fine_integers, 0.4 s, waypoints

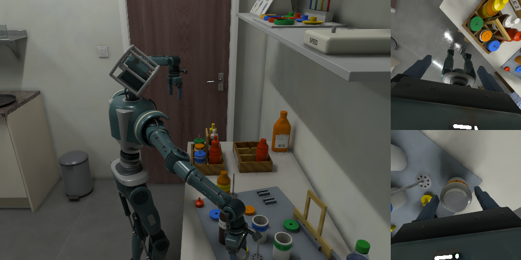R 102 -845 93, 8 -12 -99, -85 -53 0, 85. L 334 114 416, 0 0 -100, 0 -100 0, 110. Base. Camera -451 -1493 982, 45 79 -41, 86 -50 -1
10236,-84453,9342,26891,-14828,1879,8469,33359,11412,41571,31409,-1,3,11000,0,0,0

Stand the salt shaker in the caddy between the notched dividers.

10189,-84481,9182,26912,-14783,1883,8469,33356,11420,41567,31411,0,2,11000,0,7,4
